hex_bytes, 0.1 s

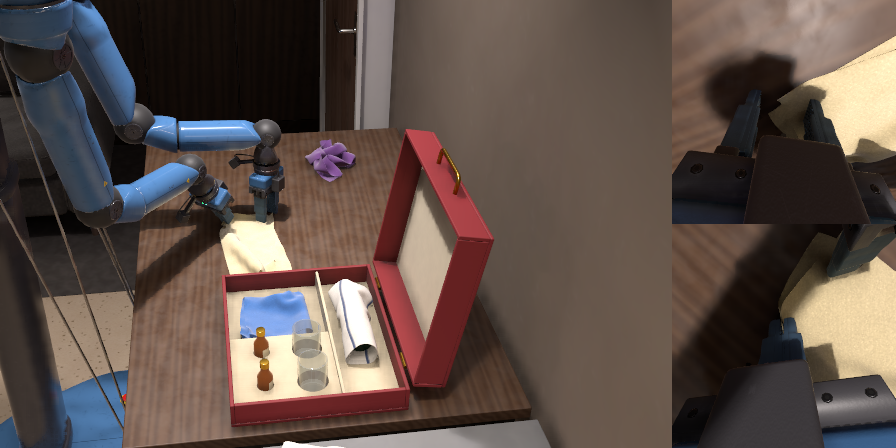R -265 1151 1865, 29 85 44, 83 0 -55, 2. L -164 1159 1902, -2 100 -3, -47 -4 -88, 47. Base. Camera 1172, 1 53 85, 100 -1 0

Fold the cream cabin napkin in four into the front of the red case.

800800800800800800F2880180C80180080080093E800800800
